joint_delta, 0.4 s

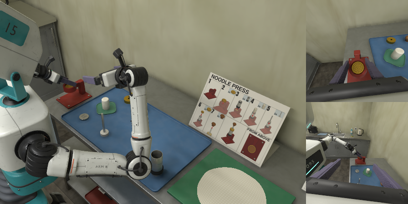R joints 69 30 -16 107 -69 91 -9, 393 -51 1245, 0 92 -40, 100 -2 -6, 128. L joints 98 103 -111 131 -138 49 57, 456 460 922, 72 14 -68, 19 -98 0, 64. Torso joints 333. Base. Camera -94 -976 1880, 50 62 -60, 78 -63 0

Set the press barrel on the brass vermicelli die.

L502503514507520506481500 B500500500
